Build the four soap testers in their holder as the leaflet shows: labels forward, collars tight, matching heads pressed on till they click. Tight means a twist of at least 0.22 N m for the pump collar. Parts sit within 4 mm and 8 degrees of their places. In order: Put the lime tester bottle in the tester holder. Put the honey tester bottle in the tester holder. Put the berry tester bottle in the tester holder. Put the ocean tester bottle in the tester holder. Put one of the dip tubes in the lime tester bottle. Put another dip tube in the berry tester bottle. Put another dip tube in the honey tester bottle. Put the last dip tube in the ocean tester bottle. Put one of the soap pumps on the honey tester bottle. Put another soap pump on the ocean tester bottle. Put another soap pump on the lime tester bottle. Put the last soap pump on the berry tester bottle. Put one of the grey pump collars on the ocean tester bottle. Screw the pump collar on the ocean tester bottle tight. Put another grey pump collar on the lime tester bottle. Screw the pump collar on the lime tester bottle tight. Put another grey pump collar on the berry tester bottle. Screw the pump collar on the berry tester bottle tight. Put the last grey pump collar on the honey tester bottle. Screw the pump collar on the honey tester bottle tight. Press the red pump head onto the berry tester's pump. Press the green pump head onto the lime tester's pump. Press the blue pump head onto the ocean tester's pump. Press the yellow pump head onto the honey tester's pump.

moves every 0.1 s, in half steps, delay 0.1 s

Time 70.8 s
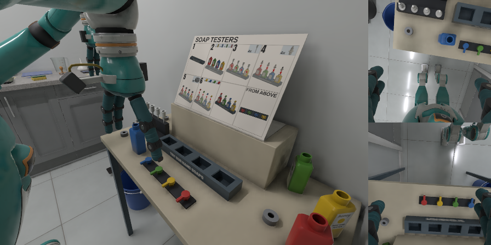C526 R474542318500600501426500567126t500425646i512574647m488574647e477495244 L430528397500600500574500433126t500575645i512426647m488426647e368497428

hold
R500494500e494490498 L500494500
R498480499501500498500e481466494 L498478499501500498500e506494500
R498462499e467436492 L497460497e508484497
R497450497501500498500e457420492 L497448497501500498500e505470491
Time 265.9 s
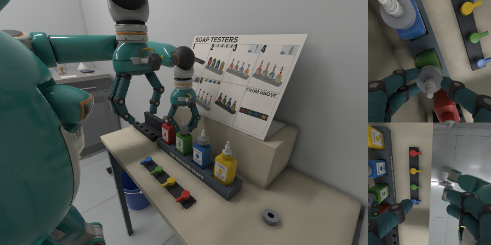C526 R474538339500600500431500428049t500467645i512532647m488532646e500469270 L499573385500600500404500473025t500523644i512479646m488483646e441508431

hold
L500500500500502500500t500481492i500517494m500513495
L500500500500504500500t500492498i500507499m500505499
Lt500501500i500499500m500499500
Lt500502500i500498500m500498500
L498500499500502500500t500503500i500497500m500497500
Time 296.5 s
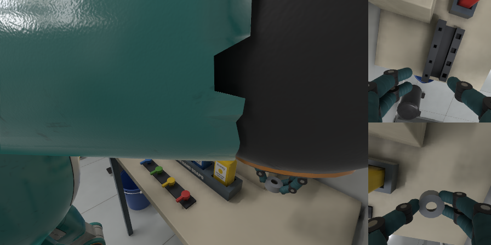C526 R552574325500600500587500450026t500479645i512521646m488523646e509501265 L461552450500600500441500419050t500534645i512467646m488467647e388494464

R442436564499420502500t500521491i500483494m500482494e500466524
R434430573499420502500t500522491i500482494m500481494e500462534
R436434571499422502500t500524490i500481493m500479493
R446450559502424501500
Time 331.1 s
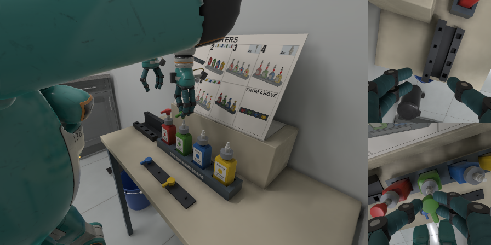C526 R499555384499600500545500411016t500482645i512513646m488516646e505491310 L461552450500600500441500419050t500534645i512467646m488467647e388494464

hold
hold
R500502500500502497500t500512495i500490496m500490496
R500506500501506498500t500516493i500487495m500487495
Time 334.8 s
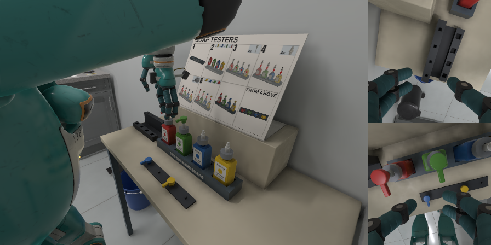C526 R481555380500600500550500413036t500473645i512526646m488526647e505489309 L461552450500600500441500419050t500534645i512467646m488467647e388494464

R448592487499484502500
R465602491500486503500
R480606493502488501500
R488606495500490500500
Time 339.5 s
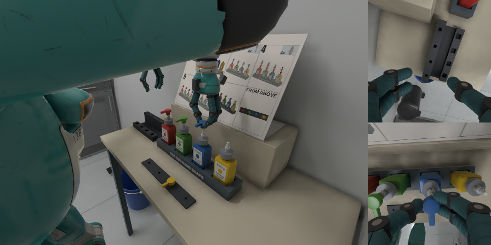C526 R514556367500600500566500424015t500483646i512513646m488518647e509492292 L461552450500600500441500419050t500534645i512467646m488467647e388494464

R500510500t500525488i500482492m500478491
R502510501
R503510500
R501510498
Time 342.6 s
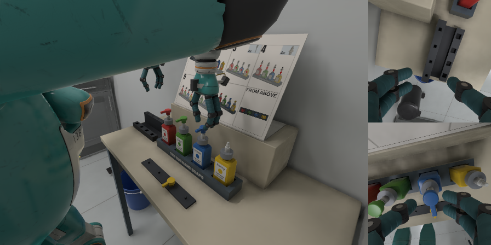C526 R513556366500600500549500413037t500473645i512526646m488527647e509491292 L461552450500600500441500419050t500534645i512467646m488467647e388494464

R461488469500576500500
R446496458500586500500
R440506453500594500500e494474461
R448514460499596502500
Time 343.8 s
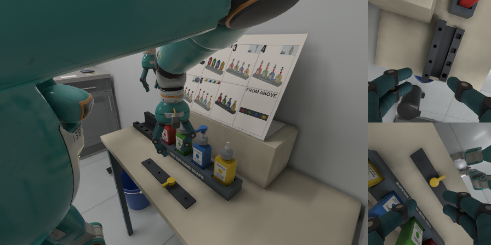C526 R492572349500600500401500487037t500473645i512526646m488527647e509487281 L461552450500600500441500419050t500534645i512467646m488467647e388494464

R492580493500582500500e510542516
R495584496500580500500e508548518
R497586497500572500500e508552518
R498570499500544500500
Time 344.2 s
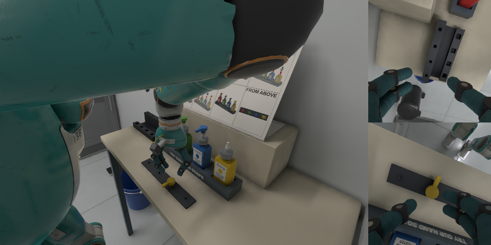C526 R490590348500600500412500547037t500473645i512526646m488527647e511496285 L461552450500600500441500419050t500534645i512467646m488467647e388494464

R498550499
R500526500501502498500
hold
hold
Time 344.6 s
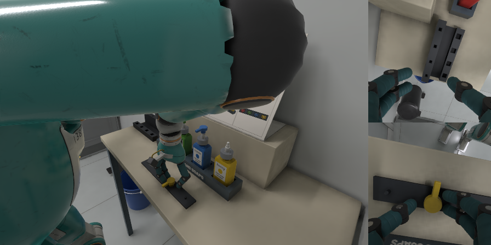C526 R490599348500600500419500558037t500473645i512526646m488527647e511503287 L461552450500600500441500419050t500534645i512467646m488467647e388494464

hold
R497500500
R496498502
hold
hold
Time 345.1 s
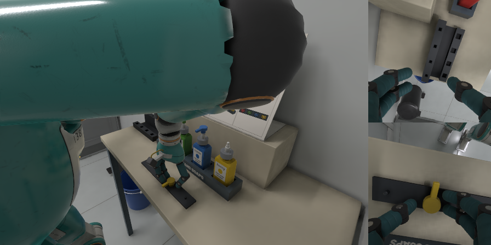C526 R489599348500600500418500558037t500473645i512526646m488527647e511503287 L461552450500600500441500419050t500534645i512467646m488467647e388494464

hold
Rt500504501i500496501m500495500
hold
Rt500505500i500496500m500495500
Rt500506500i500494500m500495500
Rt500506500i500494500m500495500
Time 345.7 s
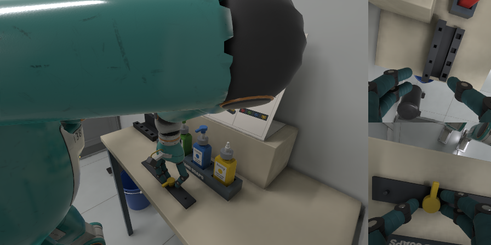C526 R489599348500600500418500558029t500476646i512523647m488522647e511503287 L461552450500600500441500419050t500534645i512467646m488467647e388494464

Rt500506500m500495500
Rt500506500i500494500m500495500
Rt500501500i500494500m500499500
R500490500t500504498i500497499m500497499
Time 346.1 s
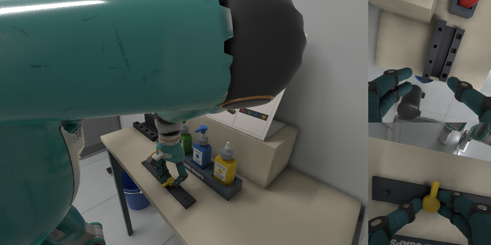C526 R489599348500600500418500558019t500482646i512518647m488518647e511503287 L461552450500600500441500419050t500534645i512467646m488467647e388494464

R500468500t500509496i500494497m500494497
R503440500t500514494i500492496m500491496
R506414500t500510496i500493497m500493497
R513400501m500493498e488436477
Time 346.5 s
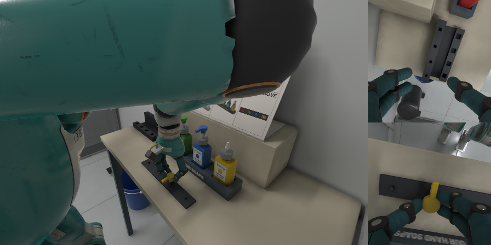C526 R490592348500600500418500558017t500483645i512517647m488517646e511499285 L462552450500600500441500419050t500534645i512467646m488467647e388494464

R523396501t500510497i500492498m500492498e485436474
R537400503t500512496i500491497m500491498e485448471
R555410500t500513495i500490497m500490497e488460471
R577426500i500490496
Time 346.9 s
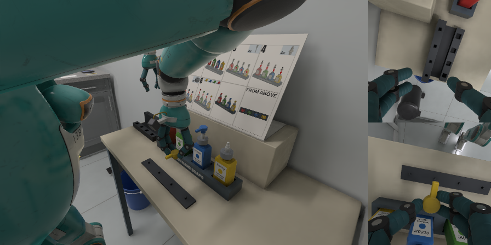C526 R494569348500600500418500557017t500483645i512517647m488517647e508486279 L461552450500600500441500419050t500534645i512467646m488467647e388494464

R597448502
R608466504
R608480501
R592490501
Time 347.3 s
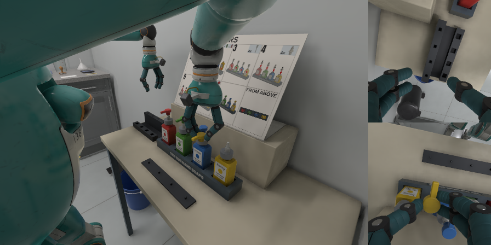C526 R511557348500600500418500557016t500484645i512516646m488517647e507483275 L461552450500600500441500419050t500534645i512467646m488467647e388494464

R568500501
R538506502
R516504500
hold
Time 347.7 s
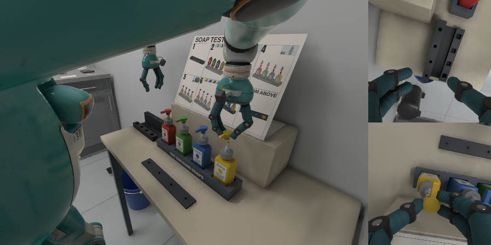C526 R530556349499600500418499557016t500484645i512516646m488517647e508486278 L462552450500600500441500419050t500534645i512467646m488467647e388494464

hold
hold
R500502500t500519491i500485494m500484493
R503504500t500524488i500481492m500480492
R504508498
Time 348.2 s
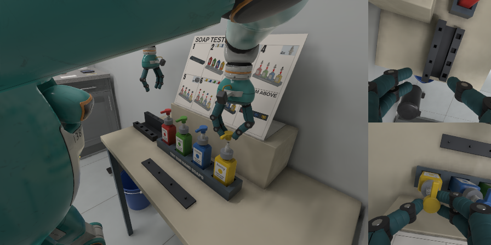C526 R530556349500600500418500557016t500484645i512516646m488517647e508486278 L461552450500600500441500419050t500534645i512467646m488467647e388494464

R501512498t500524488i500481492m500480492
R500512500500502500500
R500510500
R500510500500500500500
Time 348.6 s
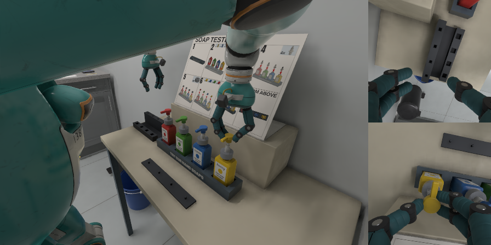C526 R531558348500600500419500558015t500484645i512516646m488517646e509487278 L461552450500600500441500419050t500534645i512467646m488467647e388494464

R500514500
R498518499
R498522499
R498526499
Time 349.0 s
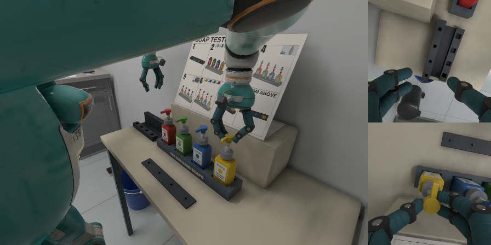C526 R531559349500600501419500558015t500484645i512516646m488516646e509487278 L461552450500600500441500419050t500534645i512467646m488467647e388494464

R498530499
R503502500500500500500 L503500500
R503500500
hold
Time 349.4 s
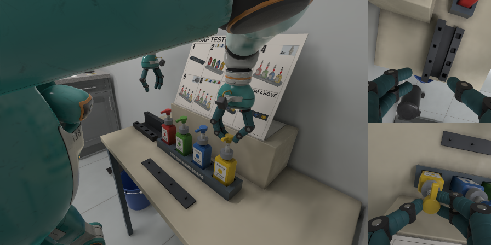C526 R531559349500600501419500558015t500484645i512515645m488516646e509488278 L461553450500600500441500419050t500534645i512467646m488467647e389495464

hold
R498504499
hold
hold
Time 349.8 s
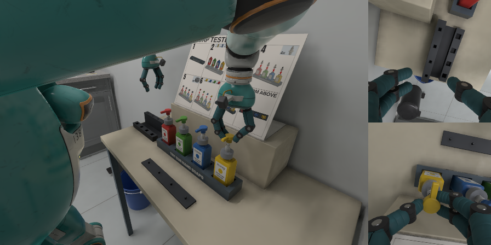C526 R531559349501600501419500558015t500484645i512516645m488516646e509488278 L461552450500600500441500419050t500534645i512467646m488467647e388494464

R500500500
R500492500
R500492500 L500502500
hold
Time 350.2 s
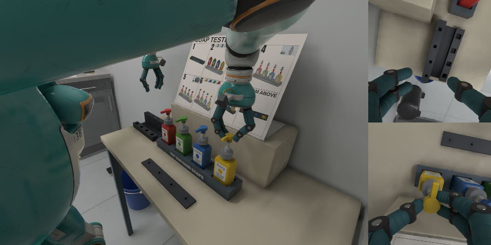C526 R531557349501600501419500558015t500484645i512516646m488516646e509487278 L462553450500600500441500419050t500534645i512467646m488467647e388495464

R500500500
R500500500
hold
R498502499
R497504497
R497508497
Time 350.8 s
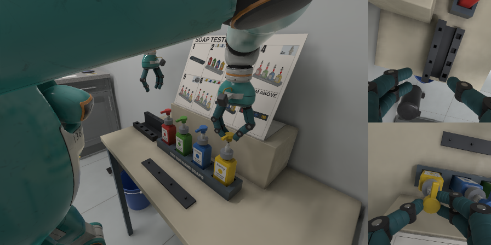C526 R531557349501600501419500558015t500484645i512516646m488516646e509487278 L461553450500600500441500419050t500534645i512467646m488467647e388494464

R498508499i500480492m500481492
R500508500
R500510500
R500512500
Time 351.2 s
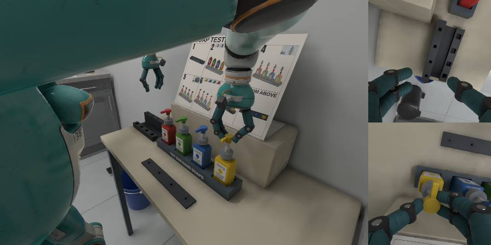C526 R531559349501600501419500558015t500484645i512516646m488516646e509487277 L461553450500600500441500419050t500534645i512467646m488467647e388494464

R501516498
R501520498
R501524498 L502500501
R500528497i500482493
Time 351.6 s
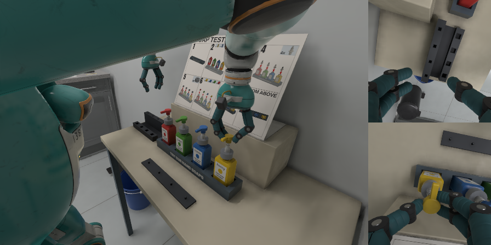C526 R531559349501600502419500558015t500484645i512515645m488516646e509488277 L461553450500600500441500419050t500534645i512467646m488467647e388494464

R500530497
R503502500500500500500 L503500500
R503500500
hold
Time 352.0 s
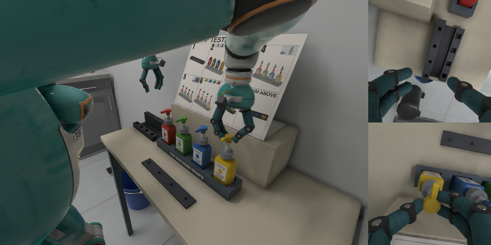C526 R531559349501600502419500558015t500484645i512516645m488517646e509488278 L461553450500600500441500419050t500534645i512467646m488467647e388495464

hold
L500500500
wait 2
R500506500
R500508500
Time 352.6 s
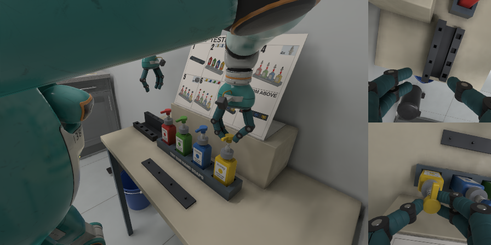C526 R531559349501600502419500558015t500484645i512516645m488517646e509488277 L461553450500600500441500419050t500534645i512467646m488467647e388495464

hold
hold
hold
R501504498
hold
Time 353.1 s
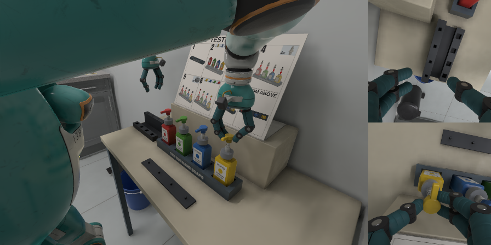C526 R531559349501600502419500558015t500484645i512516645m488517646e509488277 L461553450500600500441500419050t500534645i512467646m488467647e388495464

R498504499
R499502502
hold
R503500503
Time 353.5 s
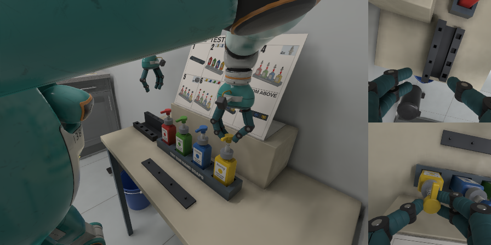C526 R531559349501600502419500558015t500484645i512516646m488517646e509488277 L461553450500600500441500419050t500534645i512467646m488467647e388495464

R503500503
R502504501
R500506500
R500508500
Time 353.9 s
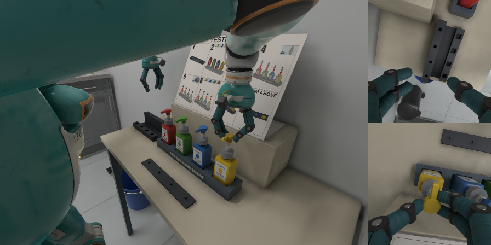C526 R531559349501600502419500558015t500484645i512516646m488517646e509488278 L461553450500600500441500419050t500534645i512467646m488467647e388495464

hold
R498508499
hold
R503504497
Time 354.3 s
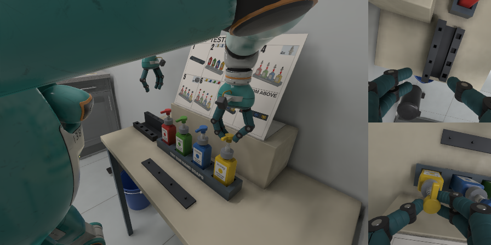C526 R531559349501600502419500558015t500484645i512516646m488517646e509488278 L461553450500600500441500419050t500534645i512467646m488467647e388495464

Ri500480492
R503504497
R501502496
hold
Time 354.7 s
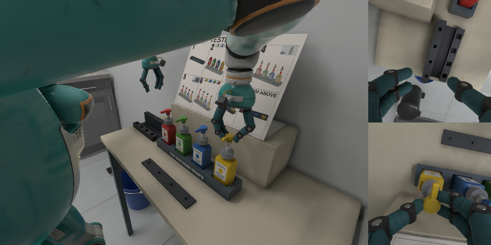C526 R531559349501600502419500558015t500484645i512516646m488517646e509488277 L461553450500600500441500419050t500534645i512467646m488467647e388495464

R497502497
R497500497
R500502500
R502506501
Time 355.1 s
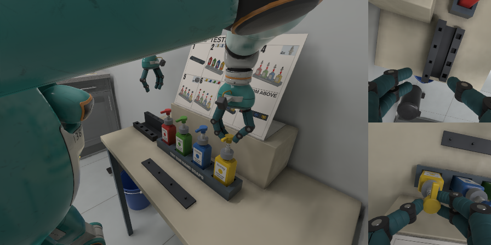C526 R531559348501600502419500558015t500484645i512516646m488517646e509488277 L461553450500600500441500419050t500534645i512467646m488467647e388495464

R500508500
R500508500
R501508498
hold
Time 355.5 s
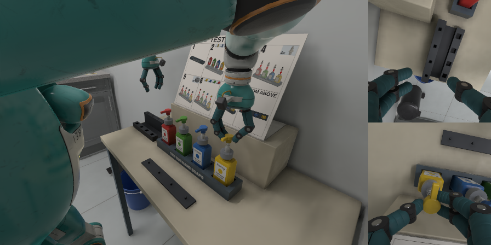C526 R531559349501600502419500558015t500484645i512516646m488517646e509488277 L461553450500600500441500419050t500534645i512467646m488467647e388495464

R500504500
R498504499
R500504500
R500502503
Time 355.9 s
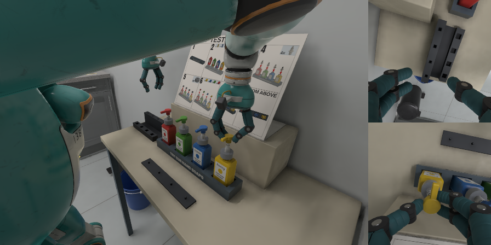C526 R531559349501600502419500558015t500484645i512516646m488517646e509488277 L461553450500600500441500419050t500534645i512467646m488467647e388495464

R497502503
R499500504
R502500504
R502504504
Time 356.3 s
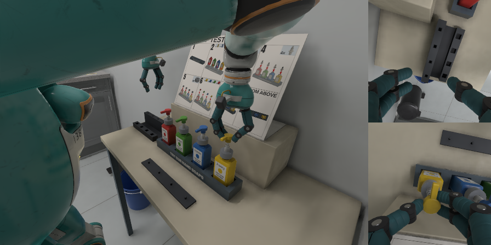C526 R531559349501600502419500558015t500484645i512516646m488517646e509488278 L461553450500600500441500419050t500534645i512467646m488467647e388495464

hold
R500506500
R498508499
R498508499
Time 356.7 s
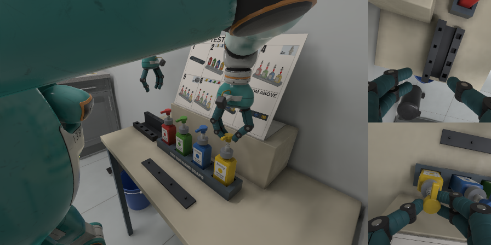C526 R531559350501600502419500558015t500484645i512516646m488516646e509488278 L461553450500600500441500419050t500534645i512467646m488467647e388495464

hold
R503504500
R504504501
hold
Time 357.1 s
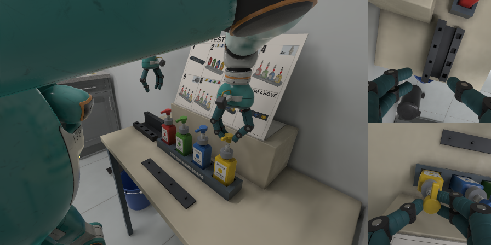C526 R531559349501600502419500558015t500484645i512516646m488517646e509488278 L461553450500600500441500419050t500534645i512467646m488467647e388495464

R502502501
hold
R501502498
R503500497
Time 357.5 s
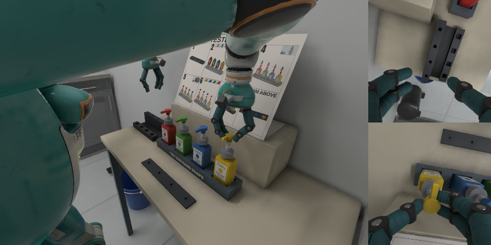C526 R531559350501600502419500558015t500484645i512516646m488517646e509488278 L461553450500600500441500419050t500534645i512467646m488467647e388495464

R501502498
R500504500
R500506500
R500508500
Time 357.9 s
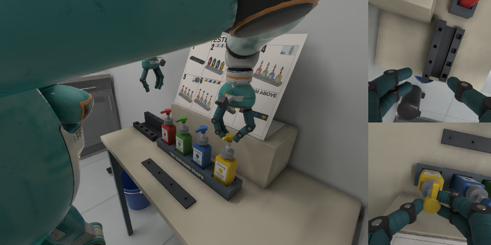C526 R531559349501600502419500558015t500484645i512516646m488517646e509488278 L461553450500600500441500419050t500534645i512467646m488467647e388495464

hold
R501508498
R503506497
R502504494
hold
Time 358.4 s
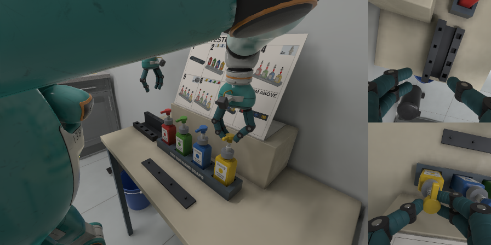C526 R532559349501600502419500558015t500484645i512516646m488517646e509488278 L461553450500600500441500419050t500534645i512467646m488467647e388495464

R501502496
Ri500479491
R500502497
R497500497
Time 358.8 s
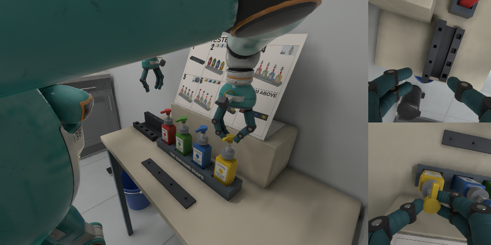C526 R532559349501600502419500558015t500484645i512516646m488517646e509488277 L461553450500600500441500419050t500534645i512467646m488467647e388495464

hold
R500504500
R502506501
R502508501
